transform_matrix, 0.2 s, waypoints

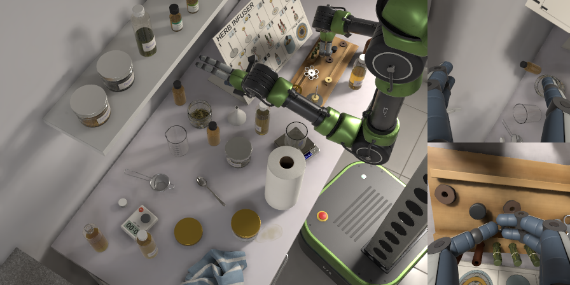R 487 -165 29, -14 0 -99, -46 89 7, 1, tips 0 -9 128, 12 6 129, -12 11 131. L 550 334 305, 92 14 -36, -27 -43 -86, 126, tips 0 75 145, 12 -74 147, -12 -74 147. Base. Camera -200 951 1588, 39 -30 -87, -68 -74 -5
right matrix: -0.879 -0.455 -0.144 0.487 -0.460 0.888 0.004 -0.165 0.126 0.070 -0.990 0.029; gripper: 0.001; thumb: 0.000 -0.009 0.128; index: 0.012 0.006 0.129; middle: -0.012 0.011 0.131
left matrix: 0.276 -0.266 0.923 0.550 -0.890 -0.434 0.141 0.334 0.363 -0.861 -0.357 0.305; gripper: 0.126; thumb: 0.000 0.075 0.145; index: 0.012 -0.074 0.147; middle: -0.012 -0.074 0.147
base: 0.000 0.000 0.000

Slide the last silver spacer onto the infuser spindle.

right matrix: -0.820 -0.554 -0.145 0.459 -0.558 0.830 -0.013 -0.119 0.128 0.070 -0.989 0.059; gripper: 0.000; thumb: 0.000 -0.008 0.128; middle: -0.012 0.008 0.129
left matrix: 0.279 -0.267 0.922 0.550 -0.889 -0.436 0.143 0.334 0.364 -0.859 -0.359 0.305
base: 0.000 -0.001 0.000
